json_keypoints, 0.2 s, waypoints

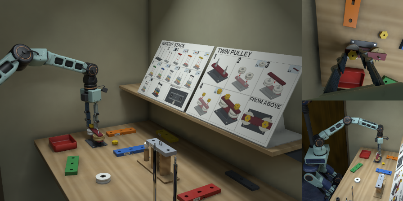R 673 97 92, 0 0 -100, 6 -100 0, 44. Camera -325 -1220 628, 72 65 -25, 67 -74 0
{"arm": {"points": [672.3, 96.6, 212.4, 670.6, 128.7, 92.5, 674.7, 65.0, 92.4]}}

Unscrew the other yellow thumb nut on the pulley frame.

{"arm": {"points": [672.4, 96.7, 212.8, 670.7, 128.9, 92.8, 674.9, 65.2, 92.7]}}
